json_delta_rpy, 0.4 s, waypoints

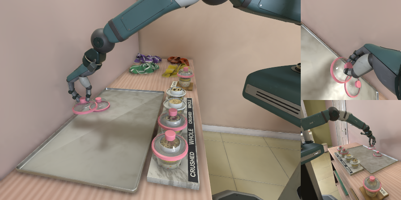R 388 688 103, 0 0 -100, 45 90 0, 21, tips 15 28 124, 22 63 125, 4 64 125. Base. Camera -215 596 375, 85 -25 -46, -30 -95 -2

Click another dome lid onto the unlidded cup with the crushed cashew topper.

{"arm": {"position": {"x": -30.0, "y": -88.2, "z": 16.6}, "rotation": {"roll": 0.1, "pitch": 0.0, "yaw": -0.9}, "grip": 0.05, "thumb": {"thumb_x": 0.3, "thumb_y": 7.5, "thumb_z": -1.7}, "index": {"index_x": -0.5, "index_y": -5.9, "index_z": -1.7}, "middle": {"middle_x": 0.1, "middle_y": -2.6, "middle_z": -1.3}}}
